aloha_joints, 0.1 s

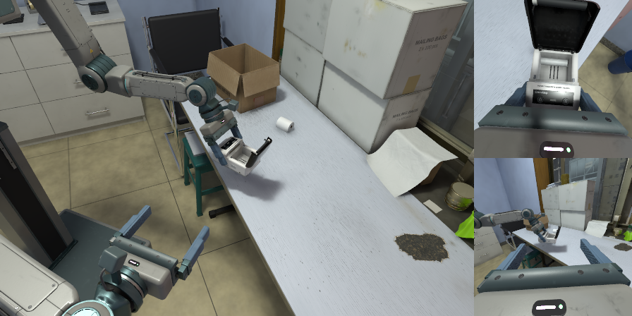R joints 39 8 44 91 -95 82, 698 -132 297, 1 100 -8, 100 -1 1, 110. L joints 11 7 84 15 -65 -14, 636 279 116, 50 -11 -86, -21 -98 0, 88. Torso joints 931. Camera 933 -411 762, -28 69 -66, 92 38 0
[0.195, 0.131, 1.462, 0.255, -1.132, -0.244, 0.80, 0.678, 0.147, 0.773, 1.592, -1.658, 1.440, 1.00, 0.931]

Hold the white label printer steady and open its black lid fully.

[0.163, 0.161, 1.460, 0.161, -1.085, 0.003, 0.71, 0.677, 0.147, 0.774, 1.593, -1.658, 1.440, 1.00, 0.931]
